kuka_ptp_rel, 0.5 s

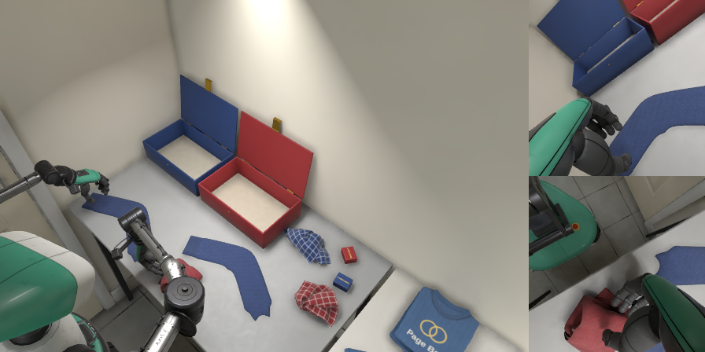R joints 83 -16 -91 66 71 -95 -29, 395 140 59, 27 -67 -69, -26 64 -72, 35, tips 15 22 124, 21 72 125, 4 71 125, -13 71 122, -28 72 110. L joints 119 112 -114 112 77 -51 6, 410 516 115, 0 0 -100, -100 -6 0, 36, tips 15 -22 125, 21 -72 125, 4 -73 125, -12 -73 122, -28 -75 109. Torso joints 228. Base. Camera 116 -561 1205, 50 47 -73, 67 -74 -1

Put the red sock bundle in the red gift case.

R: PTP_REL {A1 0.08, A2 -0.72, A3 0.31, A4 -0.72, A5 0.15, A6 -0.13, A7 -0.10}
R: GRIP(38.9)
R: SET_thumb({thumb_x 0.2, thumb_y -1.1, thumb_z 0.2})
R: SET_index({index_x -0.1, index_y 1.5, index_z 0.2})
R: SET_middle({middle_x 0.0, middle_y 1.4, middle_z 0.2})
R: SET_ring({ring_x 0.9, ring_y 4.1, ring_z -0.2})
R: SET_little({little_x 0.5, little_y 3.8, little_z -0.7})
L: GRIP(36.1)
